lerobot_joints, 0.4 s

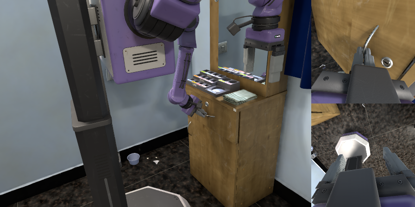R joints 154 47 26 135 -46 -69 77, 367 -214 919, 0 0 -100, 0 -100 0, 94. L joints 80 -2 1 96 -11 72 72, 434 255 557, 70 11 -70, 69 11 71, 7. Torso joints 699. Base. Camera -116 -764 1159, 26 87 -41, 94 -32 -9
{"right_j1.pos": 153.5, "right_j2.pos": 46.7, "right_j3.pos": 26.0, "right_j4.pos": 134.8, "right_j5.pos": -46.4, "right_j6.pos": -69.4, "right_j7.pos": 77.0, "right_grip.pos": 100, "left_j1.pos": 79.7, "left_j2.pos": -2.1, "left_j3.pos": 0.6, "left_j4.pos": 95.6, "left_j5.pos": -10.6, "left_j6.pos": 72.1, "left_j7.pos": 72.3, "left_grip.pos": 8, "t1.pos": 699.0, "forward.pos": 0.0, "left.pos": 0.0, "turn_left.pos": 0.0}

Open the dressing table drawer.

{"right_j1.pos": 153.9, "right_j2.pos": 46.9, "right_j3.pos": 25.9, "right_j4.pos": 135.0, "right_j5.pos": -46.3, "right_j6.pos": -69.6, "right_j7.pos": 77.0, "right_grip.pos": 100, "left_j1.pos": 75.5, "left_j2.pos": -7.3, "left_j3.pos": -0.8, "left_j4.pos": 103.7, "left_j5.pos": -12.7, "left_j6.pos": 86.1, "left_j7.pos": 72.0, "left_grip.pos": 0, "t1.pos": 698.2, "forward.pos": -0.2, "left.pos": 0.0, "turn_left.pos": 0.0}
